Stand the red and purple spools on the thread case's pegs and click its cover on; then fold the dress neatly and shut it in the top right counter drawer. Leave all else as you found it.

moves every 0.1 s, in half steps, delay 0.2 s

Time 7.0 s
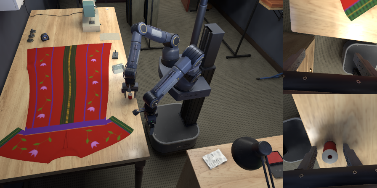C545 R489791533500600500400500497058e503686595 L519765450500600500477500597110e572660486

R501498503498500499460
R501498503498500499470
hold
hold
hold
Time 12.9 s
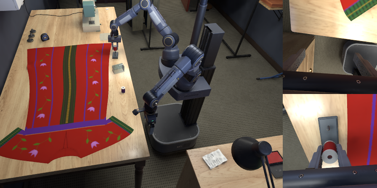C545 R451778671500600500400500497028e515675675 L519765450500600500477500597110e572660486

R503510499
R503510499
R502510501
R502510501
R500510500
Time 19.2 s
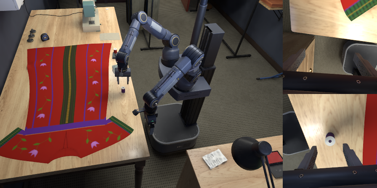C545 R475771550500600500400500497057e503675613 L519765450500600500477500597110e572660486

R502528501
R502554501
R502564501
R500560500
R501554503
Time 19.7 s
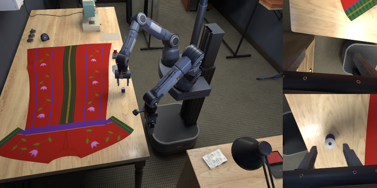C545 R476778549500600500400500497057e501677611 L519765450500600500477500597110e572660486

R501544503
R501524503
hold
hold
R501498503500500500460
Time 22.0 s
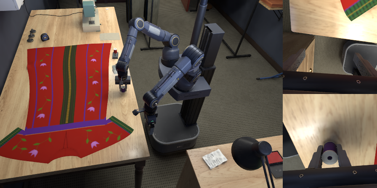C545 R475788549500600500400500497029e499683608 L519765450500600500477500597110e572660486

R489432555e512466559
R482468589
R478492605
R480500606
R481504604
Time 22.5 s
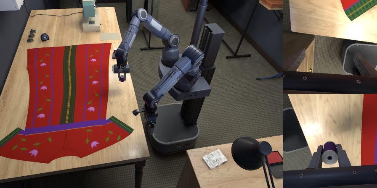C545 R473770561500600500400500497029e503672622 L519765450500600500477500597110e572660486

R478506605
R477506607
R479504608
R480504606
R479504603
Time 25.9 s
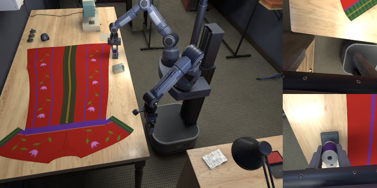C545 R451779660500600501400500498029e514674672 L519765450500600500477500597110e572660486

R502510501
R502510501
R502510501
R502510501
R500510500
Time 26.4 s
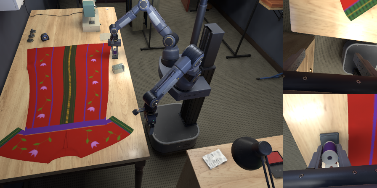C545 R451782660500600501400500498029e512676672 L519765450500600500477500597110e572660486

R501510498
R503510499
R502510501
R502510501
R502508501
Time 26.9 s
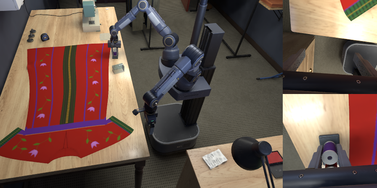C545 R451785660500600501400500498029e511677672 L519765450500600500477500597110e572660486

R502508501
R502508501
R502498501
hold
hold
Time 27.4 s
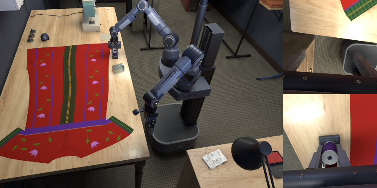C545 R451787660500600500400500498029e510678672 L519765450500600500477500597110e572660485

hold
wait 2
R502500501500500500519 L473496500497492505478
L442492501496484509500
L420490501494478513500
R500494500 L411490501492474516500
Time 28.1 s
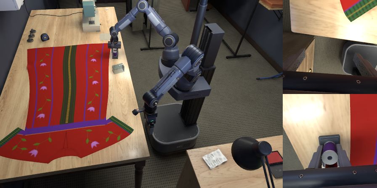C545 R451787660500600501400500498029e510678672 L517765450499600499474500597110e571660486

R502466501 L406488501492474516500
R503436499499500502540 L402486500491472518500
R507426486500510500532 L405488499491472518500
R512434470498520499500 L411488499492476516500
R516456459498528499500 L425490499494480513500
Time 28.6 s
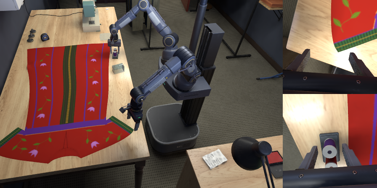C545 R451780660500600500400500498062e514674672 L492762450486599491452502588088e560664487

R519480451500534500500 L445492500495484511500
R518492449500536500500 L473496500
R518492449500536500500 L493496501499498502500
R520492450500538500500
R521492448498538499500
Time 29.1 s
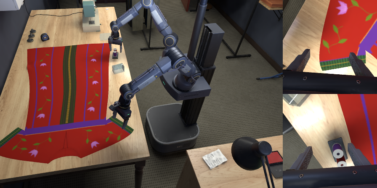C545 R455770649500600500403500525080e518667666 L474760450479596483438500578088e550667489

R521492448498536499500
R519492447500536500500
R518492449500536500500
R518492449500536500500
R520492450500538500500
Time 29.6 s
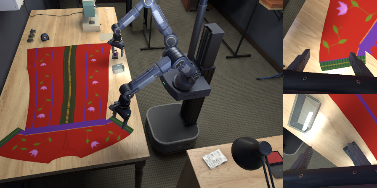C545 R460768635500600500418500557080e518663659 L474760450479596483438500578088e550667489

R520492450500538500500
R520492450498536499500
R520492450498534499500
R516494459500528500500
R513494469500522500500
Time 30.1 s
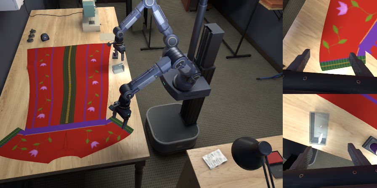C545 R465766621500600500443500582080e519660652 L474760449479596483438500578088e550667489

R507496486500512500500
hold
hold
hold
hold
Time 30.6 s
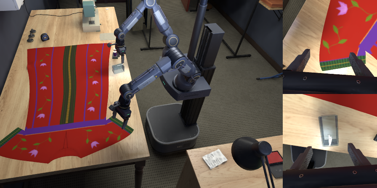C545 R467765614500600500457500590080e519659648 L474760449479596483438500578088e550667489

L504498502
hold
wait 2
R489522495500502500494
R478546490
R477558489
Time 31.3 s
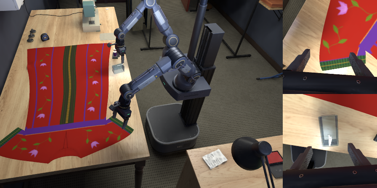C545 R467765613500600500457500590080e519659648 L475760450479596483438500578088e550667489

R482556491 L502498501
R493552497
R499550502
R502548501
R502540501e477524498
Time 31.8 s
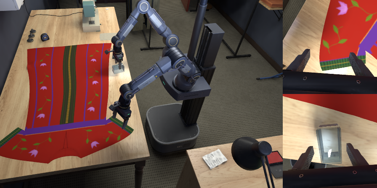C545 R462781611500600500458500591074e509666643 L475760450479596483438500578088e550667489

R502524501
hold
hold
R502498501500500500460
R502498501500500500460
R502498501500500500460
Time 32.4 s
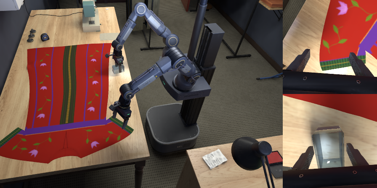C545 R462788611500600500458500591074e504671643 L475760450479596483438500578088e550667489

hold
R502498501500500500460
R500498500500500500460
R500500500499500502490
R502500501499500502490
R504500502500500500490
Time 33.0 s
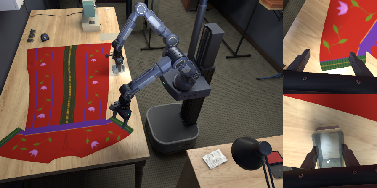C545 R462788611500600500458500591051e504671642 L475760450479596483438500578088e550667489

hold
hold
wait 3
R502494501
R501464503
R499432502
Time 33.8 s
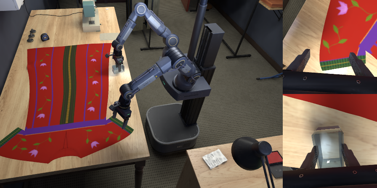C545 R462788611500600500458500591051e504671642 L475760450479596483438500578088e550667489

R499412511500494500500
R498410523500486500500
R494438544500476500500
R491476560500466500500
R488496567500462500500
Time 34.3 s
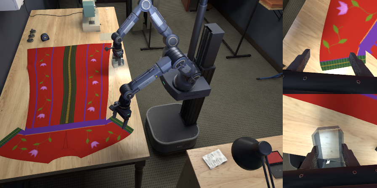C545 R461770613500600500453500588051e513663647 L475760449479596483438500578088e550667489

R488500565500462500500
R488500565500462500500
R491500565500464500500
R490500566502462501500
R489500564502462501500
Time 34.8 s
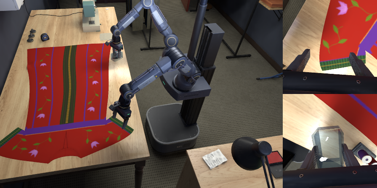C545 R458767630500600499426500567051e516663657 L475760450479596483438500578088e550667489

R489500564500462500500
R490502566500462500500
R490502566500462500500
R488500565500462500500
R489498564500462500500
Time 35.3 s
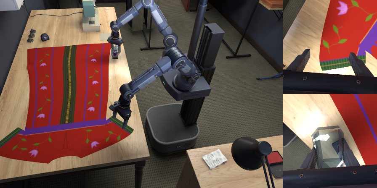C545 R455768648500600500407500537051e518666665 L475760450479596483438500578088e550667489

R490500562501464503500
R492500554501470503500
R494498539500478500500
R499498521500486500500
hold
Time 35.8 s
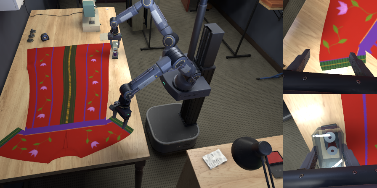C545 R451768665500600500400500504051e519669672 L475760450479596483438500578088e550667489

hold
hold
hold
R500526496496500494500
R498552490495500487500
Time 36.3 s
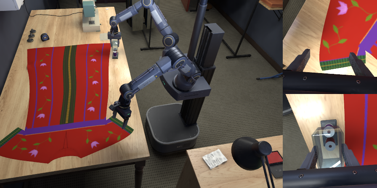C545 R451768668500600500400500498051e519670673 L475760450479596483438500578088e550667489

R495560493494500484500
R496552500494500486500
R500530504495500493500
R502508501
R503498499500500500500
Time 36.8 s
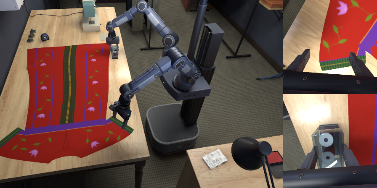C545 R450781667511599495401511497051e510680674 L474760450479596483438500578088e550667489

hold
hold
hold
R500502500
R500506500
hold
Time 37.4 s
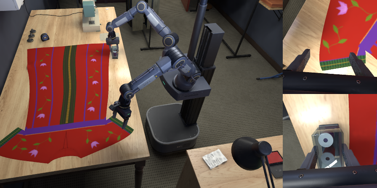C545 R450782667512599495401512497051e509681674 L475760450479596483438500578088e550667489

R501500498499500502500
R504500495
R508500493
R508500493504500500500
R507502495512500503500e499494493
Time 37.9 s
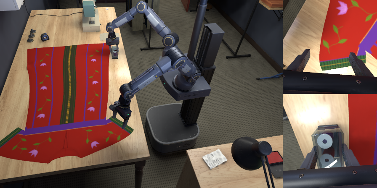C545 R450783666511599494401511497051e509682675 L475760450479596483438500578088e550667489

R506502496510500511500e510486498
R507502499504500520500
R506504501499500515500
R504508502
R500510500499500502500
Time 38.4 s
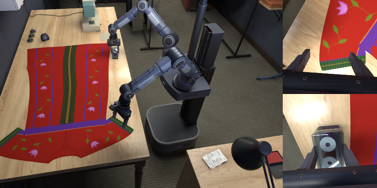C545 R451784665503600500400503498051e512678674 L474760450479596483438500578088e550667489

R500512500
hold
R502500501500500500500
hold
hold
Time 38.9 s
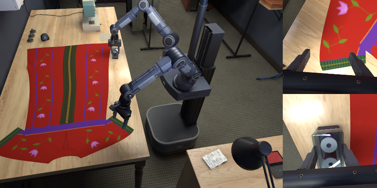C545 R451785665500600500400500498051e512678674 L475760449479596483438500578088e550667489

hold
hold
hold
R503500499498498499523
hold
hold
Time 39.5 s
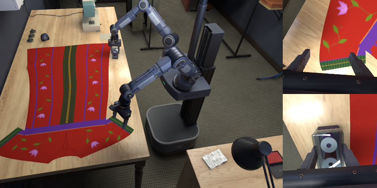C545 R451785665500600500400500498051e512677674 L475760450479596483438500578088e550667489

hold
hold
hold
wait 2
R502492501
R502466501
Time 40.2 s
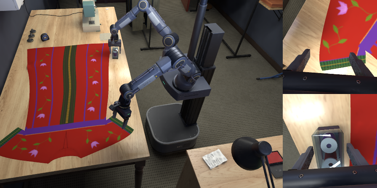C545 R451785665500600499400500497074e512678675 L475760450479596483438500578088e550667489

R502436501499502502514
R498416499499506502500
R493412497499514502500
R487440496498524504500
R484476497496532505500
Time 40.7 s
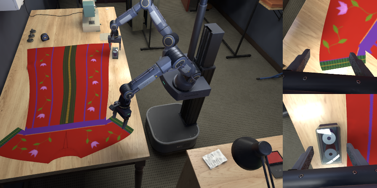C545 R451773665500600499400500499078e517672674 L475760450479596483438500578088e550667489

R481494498496536505500
R478496496496536505500
R480496495496536505500
R482496496496536505500
R479494497497536505500
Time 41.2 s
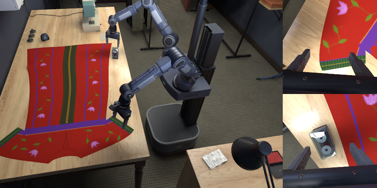C545 R446765664495600497404496528088e518670671 L474760450479596483438500578088e550667489

R479494497496536505500
R480494495496536505500
R481494498497534505500
R482494496497536507500
R482494496495536506500
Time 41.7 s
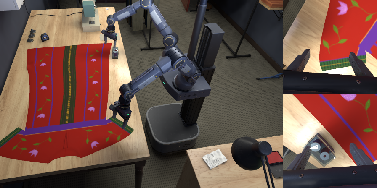C545 R440764663490599495419495559088e516670669 L474760450479596483438500578088e550667489

R481494498496534505500
R479494497496534505500
R479494497496536505500
R482494496496536505500
R481494498497536505500
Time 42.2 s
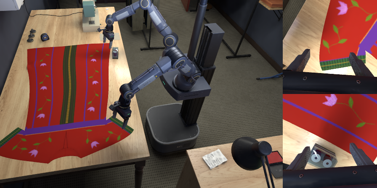C545 R434763662483599496444494583088e514670666 L475760450479596483438500578088e550667489

R481494498497534505500
R481494498496536505500
R481494498495536506500
R481494498495536506500
R481494498496534505500
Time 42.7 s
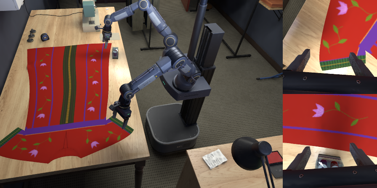C545 R428762661478598499476496597088e512670662 L475760450479596483438500578088e550667489

R481496498497534505500
R481494498497534505500
R486494498496528505500
R489496499496522503500
R496498500499512502500
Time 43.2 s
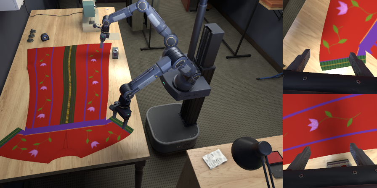C545 R423760660474596503509499600088e509670658 L475760450479596483438500578088e550667489

hold
hold
hold
R502494501 L502494501
R502480501e497488505 L502482501e498486499
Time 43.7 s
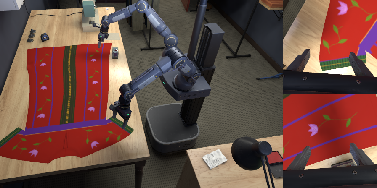C545 R421760660473596505519501598088e508671656 L475760450479596483438500578088e550667489

R502464501e497470505 L502464501e498468499
R502452501e497460501 L503452499e497458501
R503450499e498458499 L502450501e499458502
R503454499e498460499 L502452501e498460499
R502456501e498462499 L502456501e498460499
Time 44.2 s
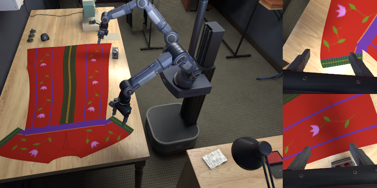C545 R421752660473596505519501598088e509664657 L475752450479596483438500578088e551661490

R502460501e496462498 L502460501e496462498
R502472501e494466499 L502470501e493466497
R503488499 Le492482498
hold
hold
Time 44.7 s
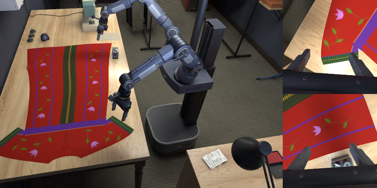C545 R421742660473596505519501598088e508653657 L474742450478596483438500578088e551649489

hold
hold
hold
B505499500
B512498500
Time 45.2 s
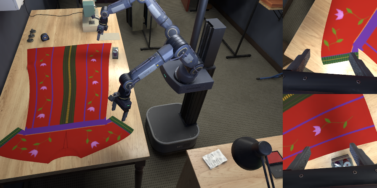C545 R421742660473596505519501598088e508653657 L475742450479596483438500578088e550649489

B520497499
B528495499
B535494499
B542492499
B547491498
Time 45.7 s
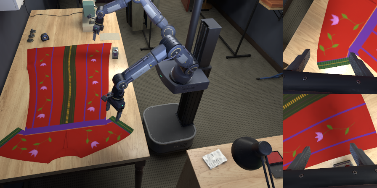C545 R411742660473596505519501598088e500653657 L464742449479596483438500578088e541649489

B553491498
B558490498
B561489498
B564489498
B566489498
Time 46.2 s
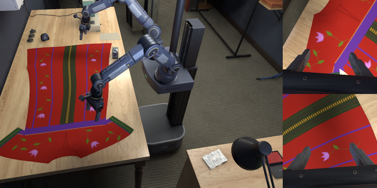C545 R383742659473596505520501598088e473653656 L434742448478596483438500579088e514649488

B567488498
B566488498
B564488498
B562489497
B560490498
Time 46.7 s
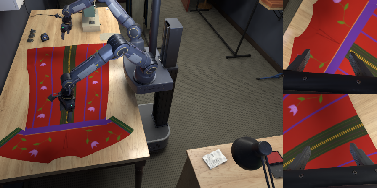C545 R346742659473596505521501598088e437653654 L396742448478596483439500579088e477649486

L503498499 B557490498
B550491498
B544492498
B538493499
B531494499
